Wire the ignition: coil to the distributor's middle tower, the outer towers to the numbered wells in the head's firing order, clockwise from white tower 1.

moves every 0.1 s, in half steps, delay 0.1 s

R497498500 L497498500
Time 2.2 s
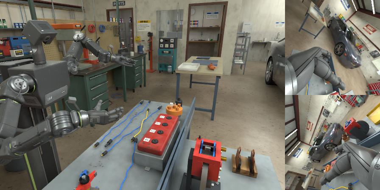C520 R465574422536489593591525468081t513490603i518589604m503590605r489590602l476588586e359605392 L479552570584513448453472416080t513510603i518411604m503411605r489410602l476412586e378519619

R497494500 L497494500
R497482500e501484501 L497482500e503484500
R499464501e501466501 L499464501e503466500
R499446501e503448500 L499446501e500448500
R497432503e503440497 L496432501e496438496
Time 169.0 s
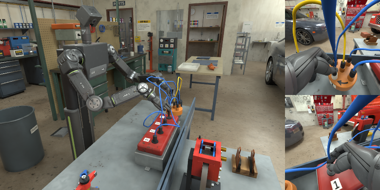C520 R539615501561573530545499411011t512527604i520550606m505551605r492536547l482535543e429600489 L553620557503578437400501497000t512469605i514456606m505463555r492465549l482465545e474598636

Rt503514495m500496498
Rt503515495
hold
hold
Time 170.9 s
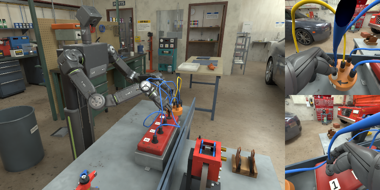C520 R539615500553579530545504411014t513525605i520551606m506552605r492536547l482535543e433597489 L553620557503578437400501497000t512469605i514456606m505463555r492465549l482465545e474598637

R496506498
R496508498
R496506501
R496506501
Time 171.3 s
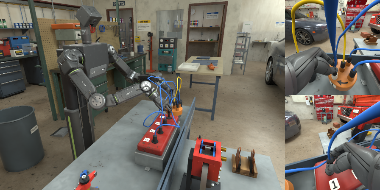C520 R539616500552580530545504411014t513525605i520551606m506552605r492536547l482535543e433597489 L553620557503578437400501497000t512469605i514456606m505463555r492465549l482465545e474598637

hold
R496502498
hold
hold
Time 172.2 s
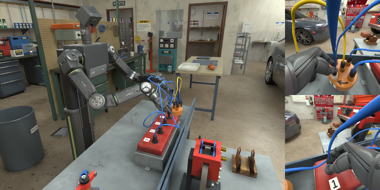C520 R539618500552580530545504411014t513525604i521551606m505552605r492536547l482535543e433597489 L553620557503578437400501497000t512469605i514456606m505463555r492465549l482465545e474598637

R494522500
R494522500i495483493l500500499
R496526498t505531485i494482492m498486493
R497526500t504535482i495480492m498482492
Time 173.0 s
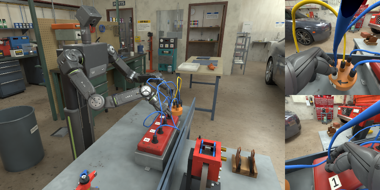C520 R539624500552580530545504411013t514526604i521551606m506552605r492536547l481535542e432599490 L553620558503578437400501497000t512469605i514456606m505463555r492465549l482465545e474598636

R497526500
R497526500
R497528500
R497530500 Lt502488496i502512496r499499499
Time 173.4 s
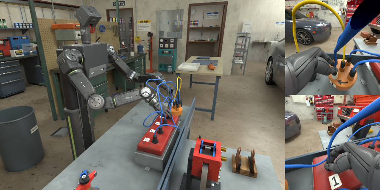C520 R539626500553579530545504411013t514526604i522550606m507552605r492536547l481535542e431599491 L552620558503578437400501497000t512469605i514455606m505463555r492465549l482465545e474598636

Lt501487495i502513495m500499499l500500499
R499528499500502503500 Lt502485495i503515494m500499498r500499499
R499522499e501498499 Lt502484494i503517493r500499499l500500499
R499516499 Lt502483494i503518493
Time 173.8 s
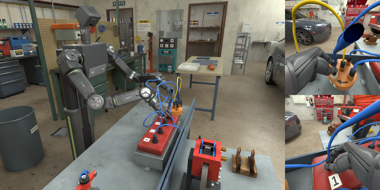C520 R539626500554579530545503411013t515526604i522550606m507552605r492536547l481535542e431599491 L552620557503578437400501497000t512468605i513455606m505462554r491464548l482465544e474598636

R499510499 Lt503482493i504519492r500500499
R499506499
Lt502487496i502513495
Rt504541477m497479489 Lt502491497i502510496
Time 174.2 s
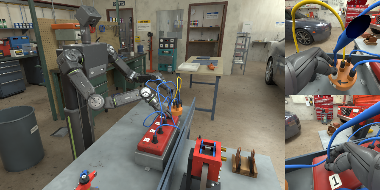C520 R539626500553579530545503411013t514526604i522550606m507552605r492536547l481535542e431599490 L553620557503578437400501497000t511468605i514456606m505462553r492464547l482465543e474598636

Lm500500501r500500501
hold
Ll500500501
Lt502490497i501512496
Rt505540477i494478490 Lt502491498i501510497
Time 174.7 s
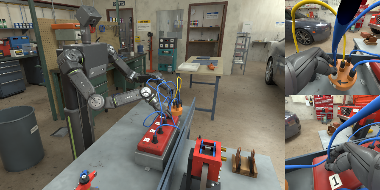C520 R539625500553579530545504411013t513526604i522550606m506552605r492536547l481535542e431599490 L553620557503578437400501497000t511468605i514455606m505462554r492464548l482465543e474598636

Rt503529487i496487494m499488493r500500501l501500501
R497506497t500506498i499501499m499502499r500498506l501499504
Rt499490500i499512500m500511500r500498507l500499505
Rt499488500i499513500m500512501r500499506l500499504 Li502511496l501500500
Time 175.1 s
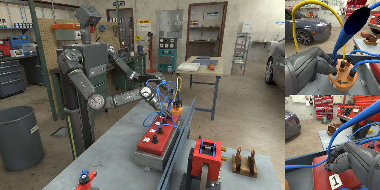C520 R539626500553579530545504411014t514526604i521552605m506553605r492535549l482534544e431599490 L553620557503578437400501497000t511468605i514455606m505462554r492464548l481465544e474598636

Rt499488500i499512499m500510500l500500501
R494496500t500495500i499507499m499503500r500500502l500500501
R490496498t500499500i499505500l500500501 Lt503489496i502512495
R483496494497498500500t500501500 Lt503488496i502514495l500500499
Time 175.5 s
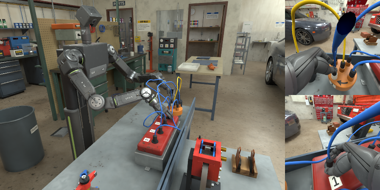C520 R539627500552580530545504411038t513514604i520564605m506564605r492534555l482534547e431599490 L553620557502578437400501497000t511468605i514455606m505462554r492464548l482465544e474598636

R475492488493498498500i499501500l501499502 Lt503491497i502511496
R465488483487496498500i500497500 Lt503489497i502513496
R455482484479492498500i501496500 Lt503490497i502510497
R450478486468488497500 Ll500500501
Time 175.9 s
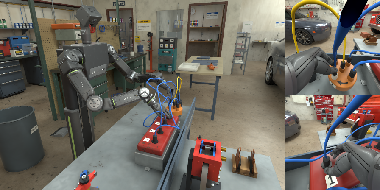C520 R536626498553580528546501411038t513515604i519567605m505564605r492534556l482533550e428600488 L553620557503578437400501497000t511469605i514456606m505462554r492464548l482465543e474598636

R447476492456486494500
R448478496448484493500 Lt502490497
R449476501445482493500
R448478499445480493500e462498464
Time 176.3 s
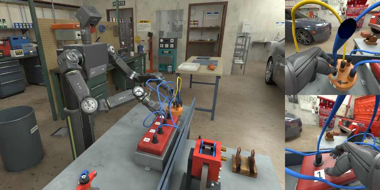C520 R528622496553584514552481416037t513515604i520564605m505564605r492534556l482532550e422602483 L553620557503578437400501497000t511469605i515456606m505462554r492464548l482465544e474598637

R445478493445480493500e458494457
R443480485445478490500e450490448
R436484472448476491500e438484441 Lm500501501
R431486457448474491500e427476432
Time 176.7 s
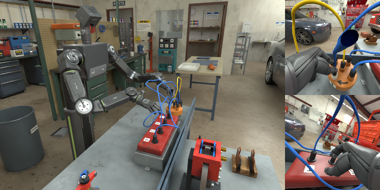C520 R520619495556582493559455433037t513515604i520564605m505564605r492534556l482532550e414601477 L553620557502578437400501497000t511469605i515456606m505462554r492464548l482465544e474598636

R426486449450472489500e418466426
R427488447451472491500
R434490452458476492500
R446494462465480494500
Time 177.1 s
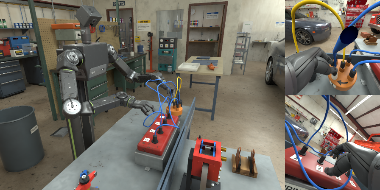C520 R511616488562576481563437455037t513515604i520564605m505564605r492534556l482532550e402597465 L553620557502578437400501497000t511469605i515456606m505463555r492464548l482465544e474598636

R467494476
hold
R493498495496498498500
hold
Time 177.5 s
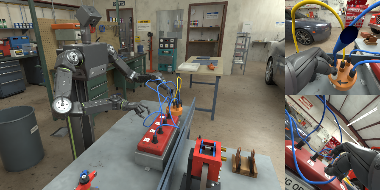C520 R503615482567570474565428475037t513515604i520564605m505564605r492534556l482532550e394592459 L553620557503578437400501497000t511469605i515456606m505463555r492464548l482465544e474598636

hold
hold
R490498498 Lt502493498i500507498m500500501r500501501l500501501
R482496498 L499494501t502502499i499496500m500500504r500502503l501502502
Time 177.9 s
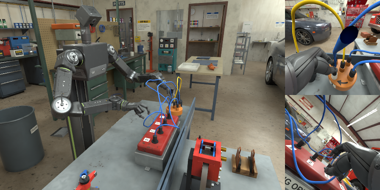C520 R503615481567569474565428475037t513515604i520564605m505564605r492534556l482532550e393592459 L553620557503578437400501497000t511469605i515456606m505463555r492464548l482465544e474598636

R468494494 Lt501512499i498485500m500501506r500502505l500501502
R457492491 L497492503t502514499i498483499m500500505r500501503l500501505
R441490489 L497496508t501512499i499486499m500500502r500500502l500500504
R430488486 L496496517t501506500m500500502r500500502
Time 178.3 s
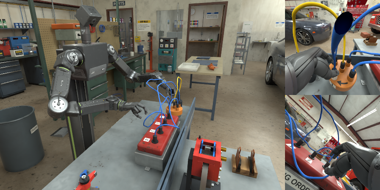C520 R498614480567569474565428475037t513515604i520564605m505564605r492534556l482532550e390591458 L553619557503578437400501497015t512480604i513441606m506464561r492466553l482467548e474598636

R419488477500502500500e438454467 L493494531501500499500t500502500i500498500
R412486466499504499500 L485488540502500496500r500500502
R411486454499508496500 L468480548506498489500
R418486445499510496500 L448474553511498482500
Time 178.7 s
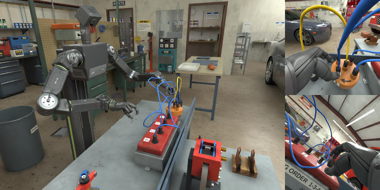C520 R485612476567569473564428475037t513515604i520564605m505564605r492534556l482532550e380584453 L552618562504578438400502497020t513484604i513437605m506464562r492466555l482467550e473597640

R427488444499510496500 L427472553517496474500
R439490451497510497500 L413470553520496468500
R454490461 L404468552521496464500
R466492472499506499500 L406468554523498460500
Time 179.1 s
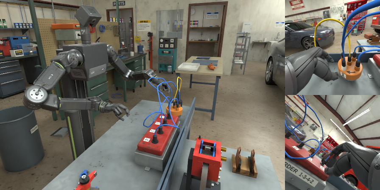C520 R473611467567567469561426472037t513515604i520564605m505564605r492534556l482532550e370574449 L541614571517582446402517496020t513484604i513437605m506464562r492466555l482467550e464597650

R480496484 L421472556525500456500
L442480558528504453500
L465488559529506452500
L478494558531508450500e432480544
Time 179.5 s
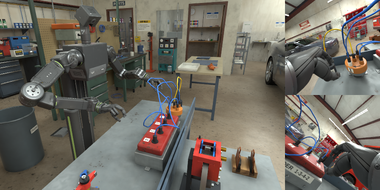C520 R470610464567567467560426471037t513515604i520564605m505564605r492534556l482532550e368569448 L529609580537583457409541500020t513484604i513437605m506464562r492466555l482467550e451597660

L483498559529508449500e429484535
L485498557529508449500
L486500553526508454500
L488500546524506461500
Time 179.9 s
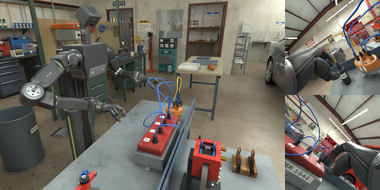C520 R470610464567567467560426471037t513515604i520564605m505564605r492534556l482532550e368569448 L528609590557575468424564513020t513484604i513437605m506464562r492466555l482467550e439594666

L490500536518504470500
L493500525514504477500
L496500517
hold
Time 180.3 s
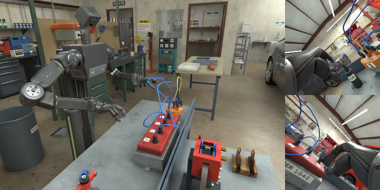C520 R470610464567567467560426471037t513515604i520564605m505564605r492534556l482532550e368569448 L527608596569568473436574522020t513484604i513437605m506464562r492466555l482467550e429595666

L498500504
hold
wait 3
L499502501
hold
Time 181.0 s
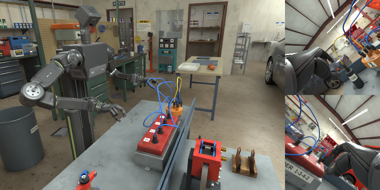C520 R470610464567567467560426471037t513515604i520564605m505564605r492534556l482532550e368569448 L526608596570567474437574523020t513484604i513437605m506464562r492466555l482467550e427595666

hold
hold
L499500501
hold
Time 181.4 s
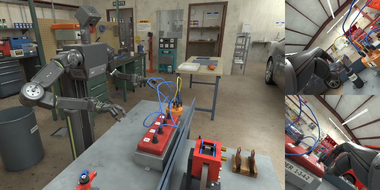C520 R470610464567567467560426471037t513515604i520564605m505564605r492534556l482532550e368569448 L527609596570567474437574523020t513484604i513437605m506464562r492466555l482467550e427596665

hold
hold
hold
hold
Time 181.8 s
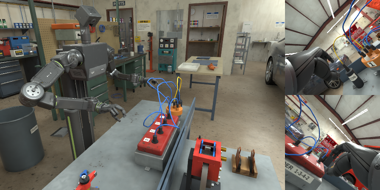C520 R470610464567567467560426471037t513515604i520564605m505564605r492534556l482532550e368569448 L527609596570567474437574523020t513484604i513437605m506464562r492466555l482467550e427596665

hold
hold
hold
hold
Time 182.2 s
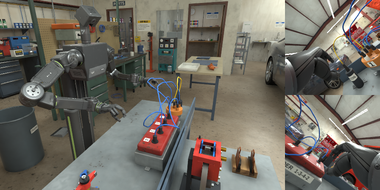C520 R470610464567567467560426471037t513515604i520564605m505564605r492534556l482532550e368569448 L527609596570567474437574523020t513484604i513437605m506464562r492466555l482467550e427596665

done
